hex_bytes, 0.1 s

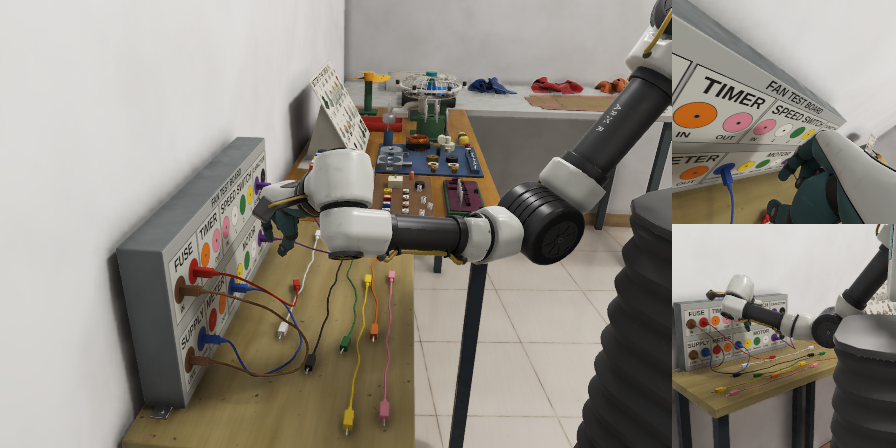R -94 382 768, -16 94 30, -58 -34 74, 12, tips 15 28 124, 15 66 126, 6 43 74, -10 40 66, -21 39 60. Base. Camera 532, 0 42 91, 100 0 0

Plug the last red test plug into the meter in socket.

7C280D8467D87A1731DF6800800800800800800800800800800800800800800800800800800
